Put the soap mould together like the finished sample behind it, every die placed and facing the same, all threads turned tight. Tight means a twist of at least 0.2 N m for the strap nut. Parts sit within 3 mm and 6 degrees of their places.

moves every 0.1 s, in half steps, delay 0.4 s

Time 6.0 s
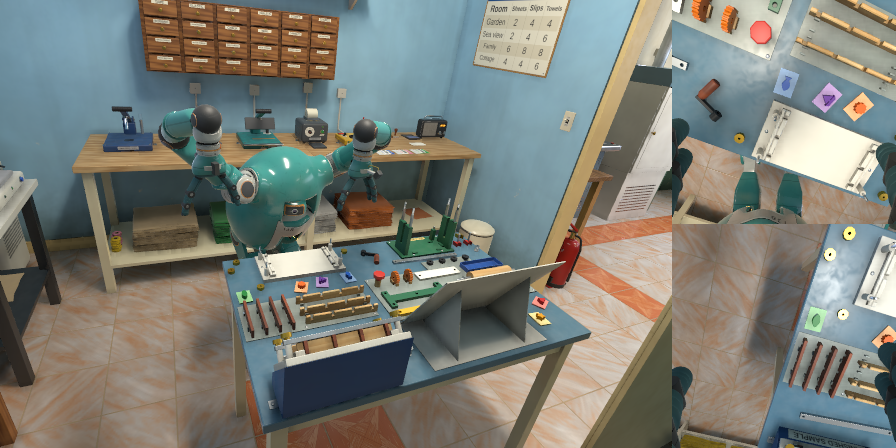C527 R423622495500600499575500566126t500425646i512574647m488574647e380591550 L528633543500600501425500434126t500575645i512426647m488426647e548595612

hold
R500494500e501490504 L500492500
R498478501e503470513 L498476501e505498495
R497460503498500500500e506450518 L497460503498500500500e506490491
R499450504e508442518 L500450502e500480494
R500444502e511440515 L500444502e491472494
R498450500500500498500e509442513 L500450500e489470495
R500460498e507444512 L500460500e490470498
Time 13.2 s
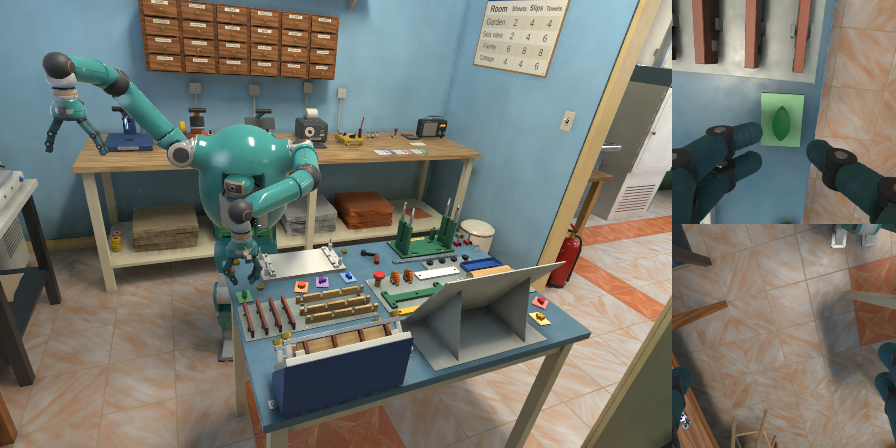C527 R311605537500600499599500517126t500425646i512574647m488574647e309567610 L443689501502600500408502460031t500525646i512477647m488477647e485622561

L500524500t500495500i500506500m500506500
L502512499t500494500i500506500m500506500
Lt500495500i500506500m500506500
L500500500t500495500i500506500m500506500
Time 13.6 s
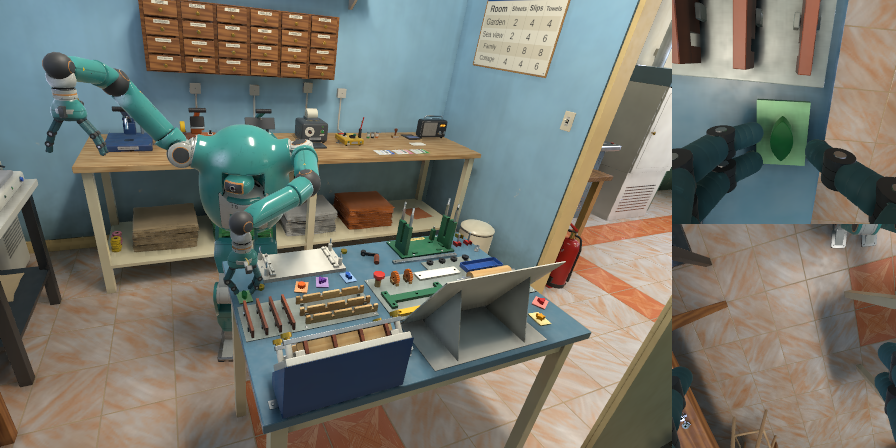C527 R311605537500600499599500517126t500425646i512574647m488574647e309567609 L443699502502600501408502460027t500523646i512479647m488479647e485627561

Lt500495500i500506500m500506500
Lt500498499i500501499m500502499
Lt500494497i500504498m500505498
Lt500489495i500508496m500508496
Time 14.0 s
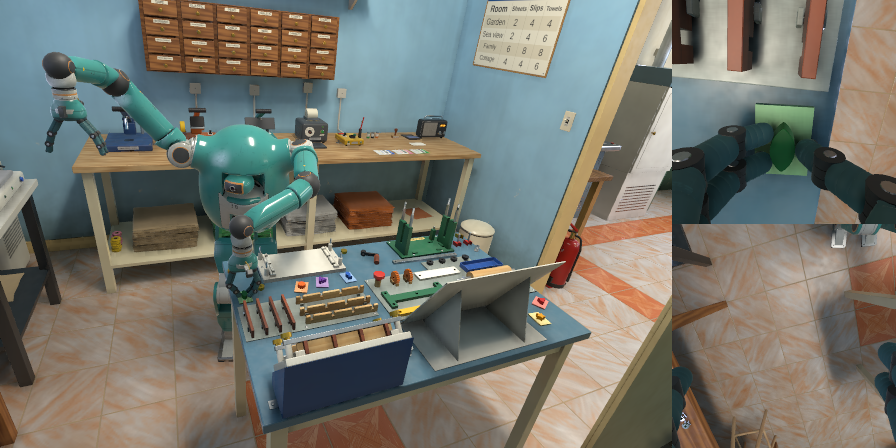C527 R311605537500600499599500517126t500425646i512574647m488574647e309567610 L443701502502600501409502459014t500516646i512486647m488485647e485629561

Lt500486494i500511496m500510496
Li500510496m500510496
hold
L500496500m500510496
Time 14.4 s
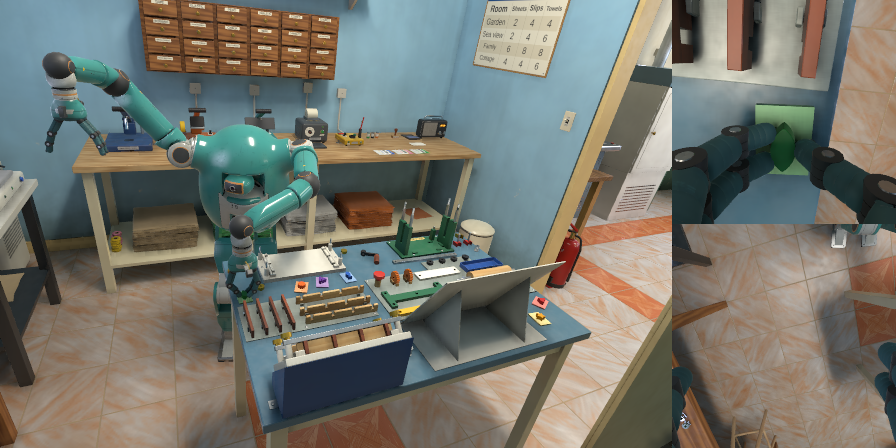C527 R311605537500600499599500517126t500425646i512574647m488574647e309567609 L443701502502600501409502459012t500515646i512486647m488486647e485629561

L500478500
L502456499
L505430503500498500500
L514414510500492500500
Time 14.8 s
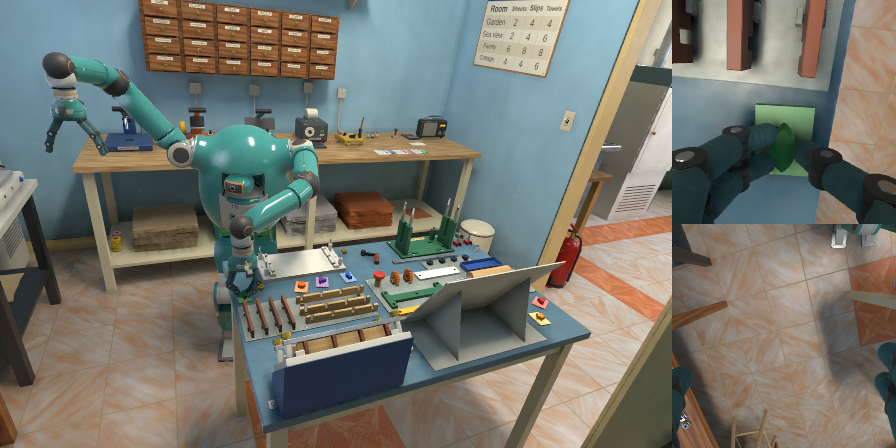C527 R311605537500600499599500517126t500425646i512574647m488574647e309567609 L443701502502600501409502459010t500514645i512487646m488487647e485629561

L545432530501472502500
L579464553501452502500
L598488566500444500500
L600498567500442500500e611474554
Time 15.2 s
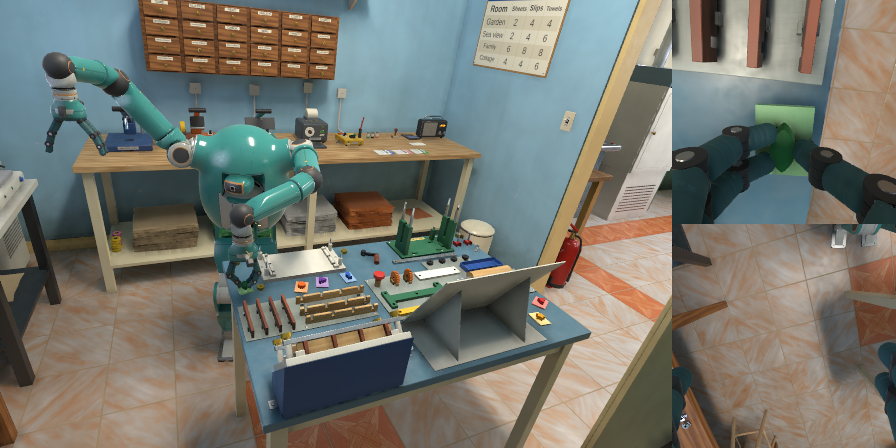C527 R311605537500600499599500517126t500425646i512574647m488574647e309567609 L444690502502600500409502458010t500514645i512487646m488487647e487624561

L597502570503440501500
L592498574503438501500
L585500585503438501500
L575500594503438501500
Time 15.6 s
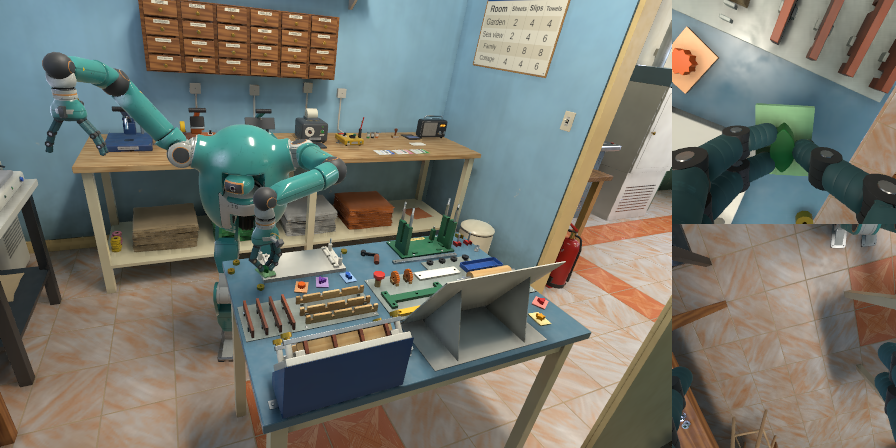C527 R311605537500600499599500517126t500425646i512574647m488574647e309567609 L461682514501600500430501429010t500514645i512487646m488487647e507616568

L561500603502440499500
L550500608502440499500i500507498m500511496
L546500609503440501500
L545502605503442501500e549482598
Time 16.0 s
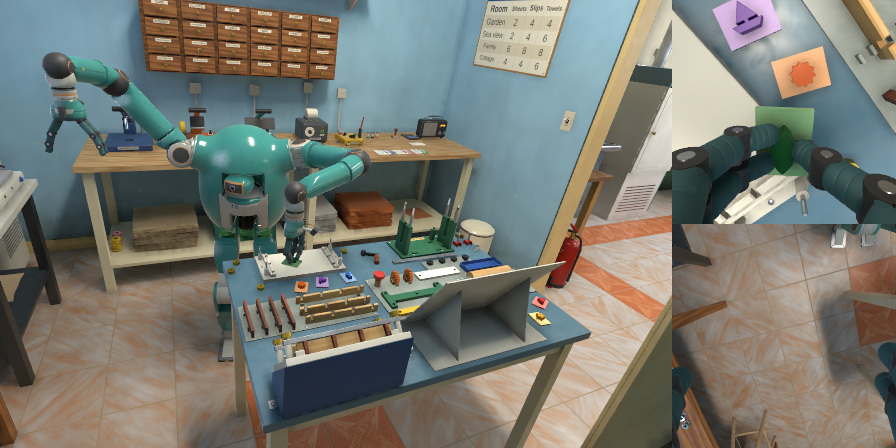C527 R311605537500600499599500517126t500425646i512574647m488574647e309567610 L481682532500600501470501405010t500514645i512489646m488486647e529612583

L537514587502452499500e535488579
L528526565502464499500
L516536537503480501500
L506540513
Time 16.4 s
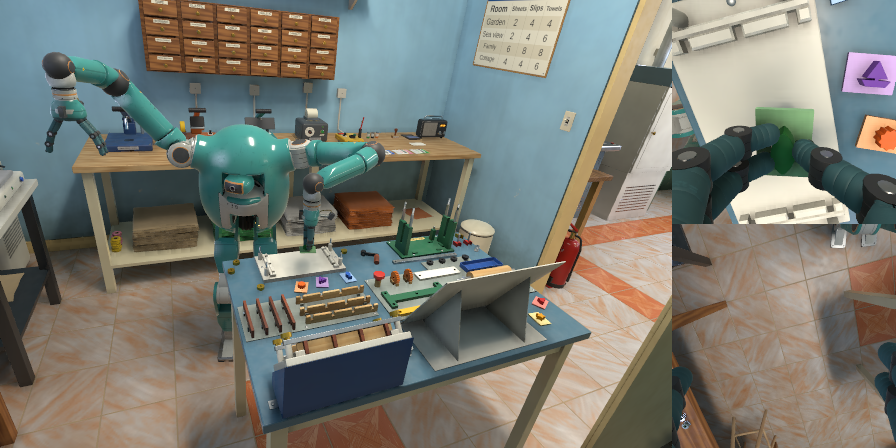C527 R311605537500600499599500517126t500425646i512574647m488574647e309567609 L492682556500600501515501401010t500514645i512489646m488486647e544609603

L503526501502498499500
hold
L500500500
hold
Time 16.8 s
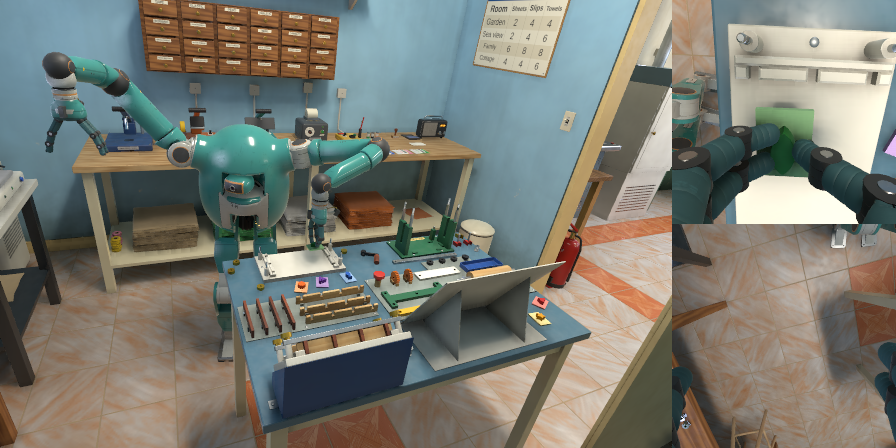C527 R311605537500600499599500517126t500425646i512574647m488574647e309567610 L497689568499600501537502407010t500514645i512489646m488486647e549608617

L500502500500502500500
L503512503501504504500
L504522505502506508500
L503522503
L503520501501502502500
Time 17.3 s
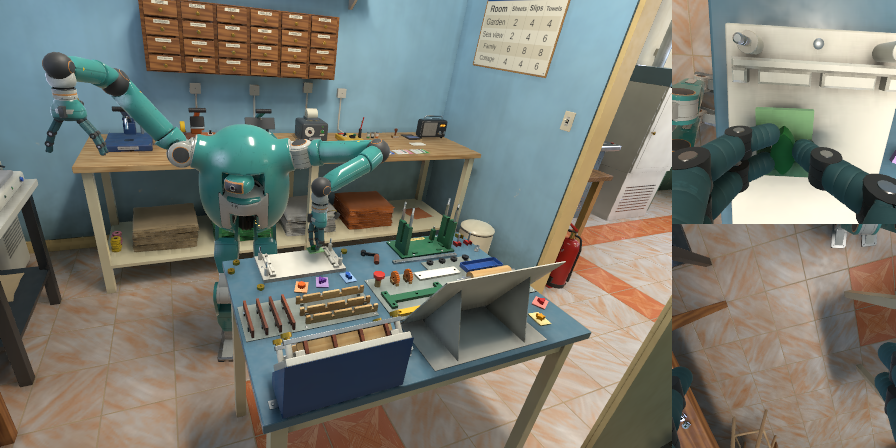C527 R311605537500600499599500517126t500425646i512574647m488574647e309567610 L497691568499600502537502407010t500514645i512489646m488486647e549609616

L500514500
L500510500
L500508500
L500508500i500506498m500512495
